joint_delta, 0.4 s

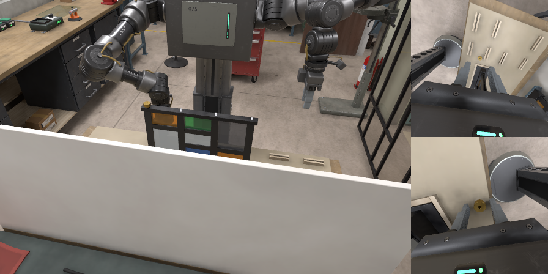R joints 77 18 -126 124 -61 -32 105, 309 -169 887, 0 0 -100, -100 5 0, 46. L joints 134 55 -131 128 -73 17 67, 410 379 1184, 0 0 -100, 100 0 0, 40. Torso joints 885. Base. Camera 1343 161 1722, -78 -11 -62, -15 99 1

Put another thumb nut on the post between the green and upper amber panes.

R501500500502499500501454
